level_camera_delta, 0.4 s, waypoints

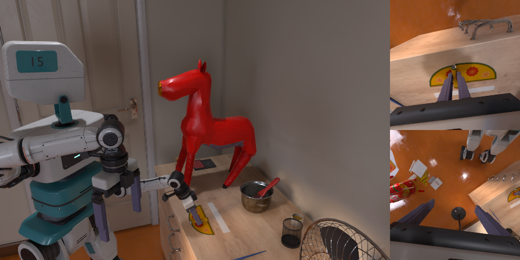R -207 559 737, 0 100 0, 45 0 89, 128. L 6 964 1269, 37 92 10, -27 0 96, 14. Camera 980, 0 37 93, 100 1 0

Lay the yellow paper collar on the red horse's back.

R501500500500500500500 L498503502500500502493
